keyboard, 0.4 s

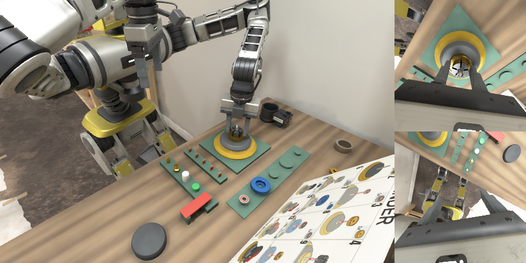R -118 218 505, 0 100 0, -16 0 -99, 92. L 127 435 545, 0 100 0, 94 0 -33, 44. Base. Camera 1289, -1 63 78, 100 1 0

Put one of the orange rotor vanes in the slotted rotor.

L> a3 r27 s1
